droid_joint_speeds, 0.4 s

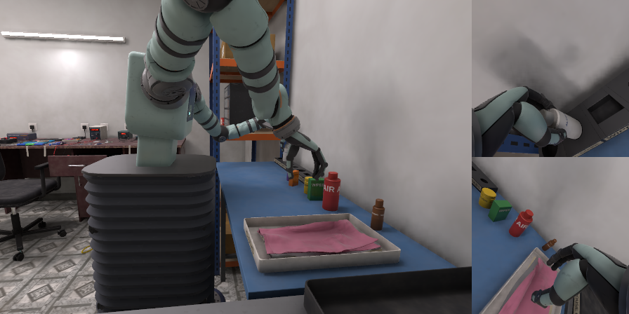R joints 110 95 -126 141 52 -57 107, 402 -288 151, 0 0 -100, 100 1 0, 49, tips 12 9 104, 18 70 105, 4 70 105. L joints 32 41 7 83 57 -90 39, 577 455 93, 0 1 -100, -97 -23 0, 29, tips 13 -16 104, 18 -58 105, 3 -58 105. Torso joints 240. Base. Camera 187 -861 308, 8 98 -19, 100 -8 1

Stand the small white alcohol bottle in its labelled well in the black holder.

[0.00, 0.00, 0.00, 0.00, 0.00, 0.00, 0.00, 0.39, 0.000, 0.000, 0.000, 0.000, 0.000, 0.000, 0.000, 0.000, 0.000, -0.01, -0.01, 0.00, -0.01, -0.01, 0.03, -0.01, 0.82, 0.000, 0.000, 0.000, 0.000, 0.000, 0.000, 0.000, 0.000, 0.000, 0.000, 0.000, 0.000, 0.000]
